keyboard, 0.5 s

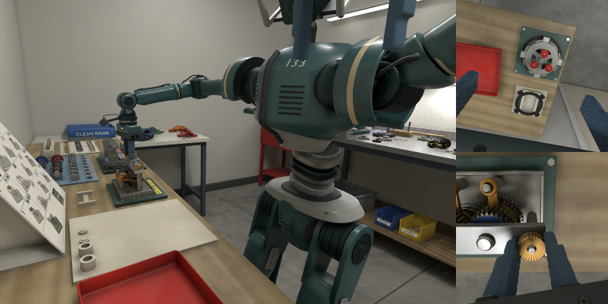R -376 260 1014, 0 100 0, -69 0 72, 27. L 126 -54 325, 0 100 0, 51 0 -86, 110. Base. Camera 379, 1 23 97, 100 -3 0

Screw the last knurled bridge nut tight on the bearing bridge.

R> q9 z15
